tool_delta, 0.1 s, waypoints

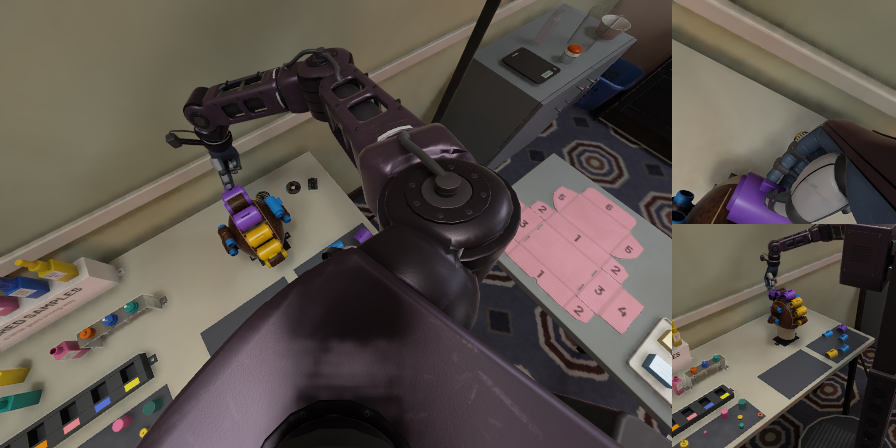R -282 539 351, 13 77 -63, -37 63 69, 4, tips 12 29 104, 20 46 105, 5 47 104, -9 36 47, -18 35 42. Base. Head -51 66. Camera 1549, 0 91 41, 100 0 0

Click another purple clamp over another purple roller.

R499500501500500500507t500496500i500504500m500504500r501499500l500500500 B500500500 E501499
